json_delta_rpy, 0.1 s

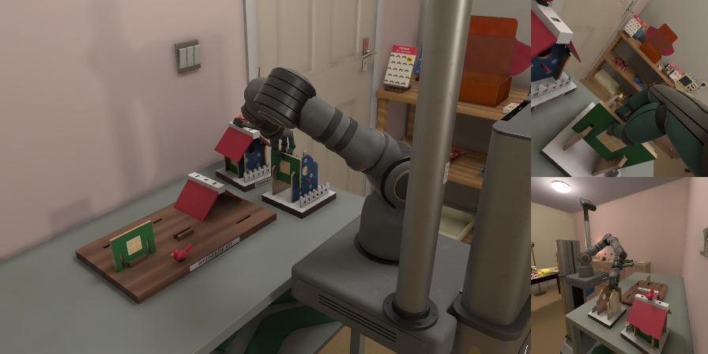R 478 -154 142, 10 -9 -99, 2 -100 9, 0, tips 13 34 104, 17 46 105, 1 45 104. Base. Camera -310 777 688, 60 -66 -45, -75 -66 -3

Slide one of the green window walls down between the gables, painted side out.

{"arm": {"position": {"x": -0.3, "y": 0.3, "z": -2.1}, "rotation": {"roll": 0.1, "pitch": 0.2, "yaw": 0.1}}}
